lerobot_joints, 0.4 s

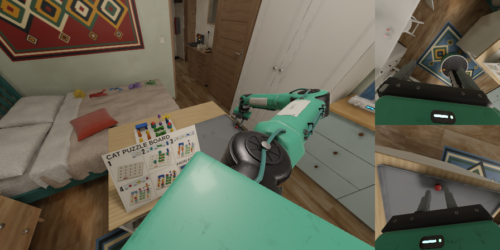R joints 95 109 -125 69 -80 60 -127, 187 -869 52, 1 0 -100, -100 10 -1, 35. L joints 141 67 -125 99 110 -100 28, 519 459 448, 0 0 -100, 0 -100 0, 110. Torso joints 735. Base. Head -55 43. Camera 100 -70 694, 42 -60 -68, -82 -57 0
{"right_j1.pos": 94.8, "right_j2.pos": 109.3, "right_j3.pos": -124.9, "right_j4.pos": 69.2, "right_j5.pos": -79.5, "right_j6.pos": 60.4, "right_j7.pos": -126.8, "right_grip.pos": 31, "left_j1.pos": 141.2, "left_j2.pos": 67.0, "left_j3.pos": -125.1, "left_j4.pos": 98.7, "left_j5.pos": 110.0, "left_j6.pos": -100.2, "left_j7.pos": 27.6, "left_grip.pos": 100, "t1.pos": 734.8, "forward.pos": 0.0, "left.pos": 0.0, "turn_left.pos": 0.0, "pan.pos": -55.1, "tilt.pos": 43.0}

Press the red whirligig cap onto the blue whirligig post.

{"right_j1.pos": 94.9, "right_j2.pos": 109.0, "right_j3.pos": -125.8, "right_j4.pos": 68.8, "right_j5.pos": -79.1, "right_j6.pos": 59.7, "right_j7.pos": -126.9, "right_grip.pos": 31, "left_j1.pos": 141.2, "left_j2.pos": 67.1, "left_j3.pos": -125.1, "left_j4.pos": 98.8, "left_j5.pos": 109.9, "left_j6.pos": -100.2, "left_j7.pos": 27.6, "left_grip.pos": 100, "t1.pos": 734.8, "forward.pos": 0.0, "left.pos": 0.0, "turn_left.pos": 0.0, "pan.pos": -55.0, "tilt.pos": 43.0}
